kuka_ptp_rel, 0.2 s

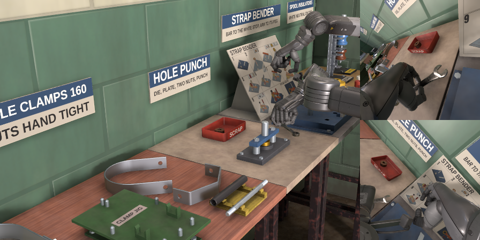R joints 142 59 -113 105 -91 72 -134, 530 -290 193, 0 0 -100, 100 0 0, 13, tips 17 27 106, 17 67 108, 6 44 74, -9 40 66, -21 39 59. L joints 102 -19 -94 66 60 -107 117, 508 -146 25, 5 4 -100, -80 -60 -7, 3, tips 18 -33 106, 19 -59 108, 6 -43 68, -10 -41 61, -21 -40 55. Torso joints 191. Base. Camera 250 1432 606, 37 -87 -33, -92 -38 -4

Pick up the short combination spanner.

R: GRIP(12.4)
L: PTP_REL {A1 1.31, A2 0.54, A3 1.24, A4 0.57, A5 0.44, A6 -0.78, A7 -1.17}
L: GRIP(0.0)
L: SET_middle({middle_x 0.0, middle_y 0.0, middle_z -1.5})
L: SET_little({little_x -0.3, little_y 0.0, little_z -1.0})
